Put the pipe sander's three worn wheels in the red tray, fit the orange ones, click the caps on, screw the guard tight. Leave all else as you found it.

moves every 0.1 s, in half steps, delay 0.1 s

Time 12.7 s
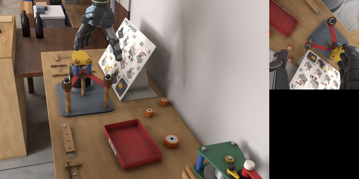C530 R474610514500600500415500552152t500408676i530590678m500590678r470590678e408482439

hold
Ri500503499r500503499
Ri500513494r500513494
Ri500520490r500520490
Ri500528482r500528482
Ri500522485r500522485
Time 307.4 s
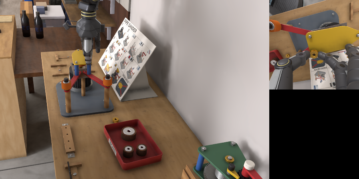C530 R460631537500600501504499600019t500477675i530598676m500520677r470596676e403489468

R496496501500596500500i500498500m500470486
R496496501500596500500
R496496501500596500500i500497501
R496498501500594500500
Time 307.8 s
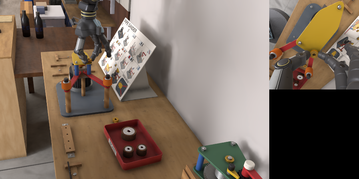C530 R460631537500600501567500574019t500478675i530596676m500520678r470594676e398489471

R496498501500594500500
R497496502500596500500
R497496502500596500500
R497496502500596500500
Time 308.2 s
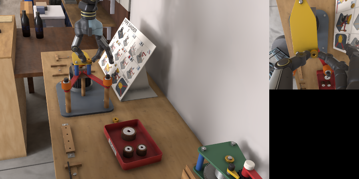C530 R460631537500600500599500515019t500478675i530594676m500520678r470594676e393490476

R498496501500596500500e467506529
R498496501499598498500
R498496501499598498500
R498496501502600499500
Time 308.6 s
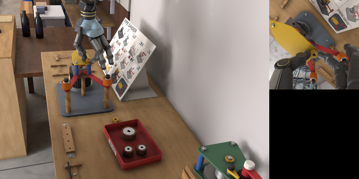C530 R460631537500600500585500448019t500478675i530594676m500520678r470594676e387491481

R498496501502600499500
R500496500500600500500
R500496500500598500500
R500494500500598500500
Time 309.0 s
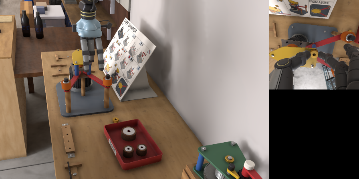C530 R460631537500600500529500404019t500478675i530594676m500520678r470594676e381494487

R500494500499600498500
R500496500499600498500
R500496500500600500500
R499494498502600499500
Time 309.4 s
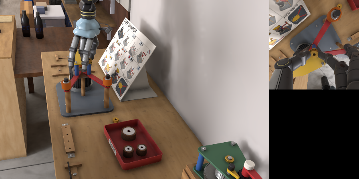C530 R460631537500600500459500409019t500478675i530594676m500520678r470594676e374497494

R499494498500590500500
R499496498500574500500
R501498497500550500500e472526530
Rt500515494m500476489r500501500
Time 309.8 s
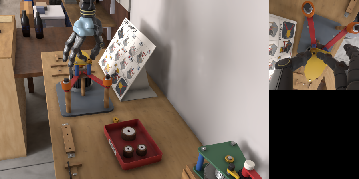C530 R459629537500600501415500448005t500485672i530594676m500513675r470594676e368501499

R503508501497506499500i500501500
hold
Rt500512495m500478489
hold
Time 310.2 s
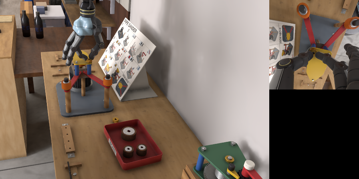C530 R459629537500600500412500453005t500485672i530596676m500513675r470595676e365504502

R503506498t500509497i500502499m500481491r500503499
R503498498t500497500i500514492m500496497r500513493e494506506
R503496498t500484503i500520488m500513502r500523487e491506508
Rt500480503i500521487m500520503r500521486e494504506
R502498499t500481503i500518487m500521503r500516489
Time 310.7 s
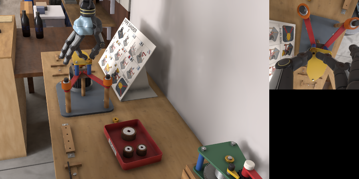C530 R460629537500600500412500453015t500479674i530610668m500518675r470612667e364505503

Rt500489502m500512502r500505495
R499490498500494500500t500495501m500504501r500504497e493498497
R499470491500486500500r500505496e488492489
R497466471500466500500m500499500r500508493e496472469
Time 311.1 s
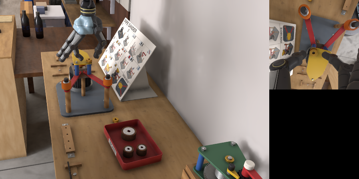C530 R460627537500600500413500450045t500465676i530624658m500534678r470618663e363505503

R498482443500440500500i500501499r500505496e516454444
R500504423500422500500r500503497e531448431
R502516424498416501500
R505520432498414501500
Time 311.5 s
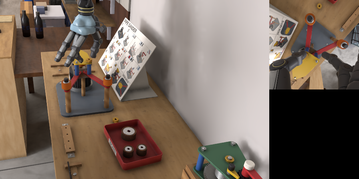C530 R460625525500600501443501418045t500465676i530625657m500533678r470624658e365497493

R511524440498414501500
R513526443498416501500
R516528448500418500500
R521528455500418500500
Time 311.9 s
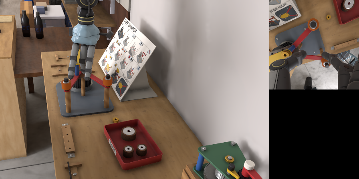C530 R462630513500600500501500400045t500465676i530625657m500533678r470625657e375490482

R524528457500418500500
R527530461500418500500
R527532465500418500500
R531532467500418500500
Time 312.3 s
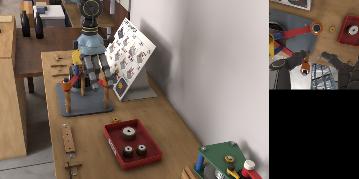C530 R467636504500600501557501418045t500465676i530625657m500533678r470625657e386488476

R534532472500418500500
R537534476500418500500
R541534478500418500500
R542536480500416500500
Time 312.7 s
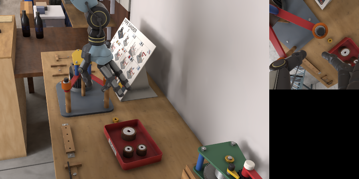C530 R474643499500600500594500465045t500465676i530625657m500533678r470625657e397490473

R544536483500414500500
R545542485500414500500
R548546485500412500500
R550550486502410499500
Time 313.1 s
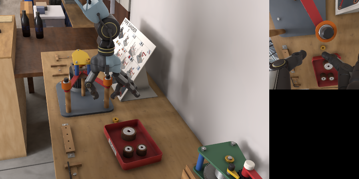C530 R483651496500600500597500526045t500465676i530625657m500533678r470625657e411494471

R552558487502410499500e577536485
R547562491502416499500
R532560493500432500500
R517546496500454500500
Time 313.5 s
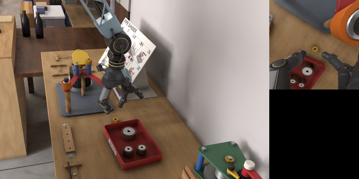C530 R494663493500600500563500578045t500465676i530625657m500533678r470625657e427501468

R504524499502478499500
R501506502
hold
hold
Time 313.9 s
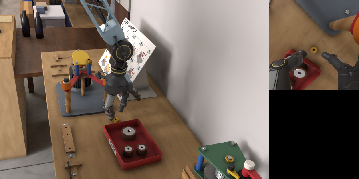C530 R495668493500600500551500586045t500465676i530625657m500533678r470625657e433505466

R499512498t500503500m500497500
R499522498t500505500m500494500
R499530498t500505500
R500528500t500505500m500494500
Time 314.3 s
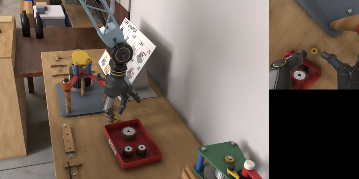C530 R495671493500600500551500586039t500468676i530625657m500530678r470625657e434506467

R499528498t500505500m500494500
R500526500t500505500m500494500
R500518500t500505500m500494500
Rt500505500m500495500
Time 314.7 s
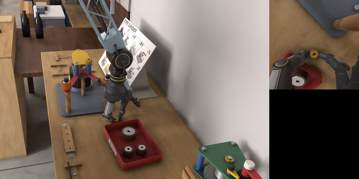C530 R495676493500600500551500586027t500473676i530625657m500523678r470625657e437509468

Rt500505500m500494500
Rt500506500m500494500
Rt500503499m500495499
R498506501t500510496i500495504m500486494r500495505
R498496501t500516494i500493506m500477490r500493506
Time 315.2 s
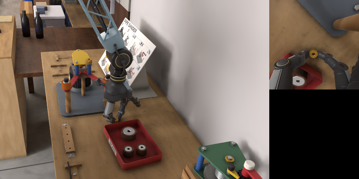C530 R495676493500600500551500586023t500474676i530625657m500520679r470625657e437509468

R499480503t500518493i500493506m500474488r500493506
R501452502i500492506r500492506
R500426500t500512496i500492506m500482493r500492506
R497402499500498500500t500510497i500492506m500484494r500492506
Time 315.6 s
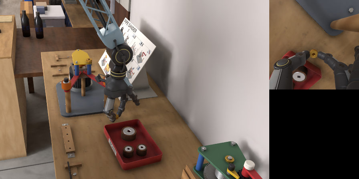C530 R495669493500600500551499586020t500476675i530616664m500519678r470616664e435507467

R497384502500494500500t500508498i500492505m500487496r500492505
R493376507498484501500t500510497i500492505m500484494r500492505
R484376513498470501500t500512496i500492505m500481493r500492505
R472384526498444501500t500514495i500492505m500479491r500492505
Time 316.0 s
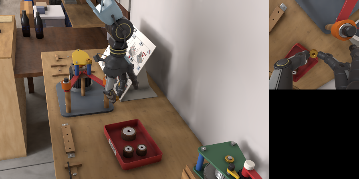C530 R493646494501600500544499590020t500476676i530606671m500519678r470606671e422495460

R459396537498418501500t500515495i500493504m500476490
R449418543499402503500t500517493i500496502m500474488
R447438547499394503500t500517494r500499500
R447454547498392501500i500498500
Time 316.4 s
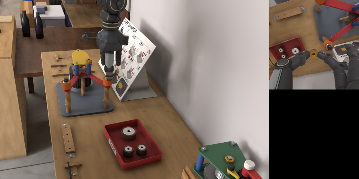C530 R484626501500600500487500599019t500476675i530599675m500519678r470600675e410486451

R446464548498392501500t500516494i500498501r500499500
R444472549499392503500i500497501r500497501
R446476548501392502500
R447480547501392502500i500497501r500496501
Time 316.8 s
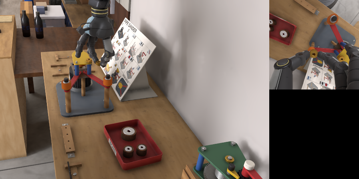C530 R473619511500600500421500561019t500476675i530596676m500519678r470598675e405483446

R444480547500394500500
R444484547500394500500
R444488547500394500500
R446492545499392503500
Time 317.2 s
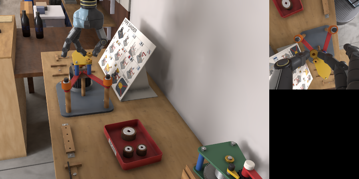C530 R462615520501600500401501488019t500476675i530594676m500519678r470594676e403482445

R451496545499398503500
R464500533501426502500
R477502520500458500500
R485502510500474500500
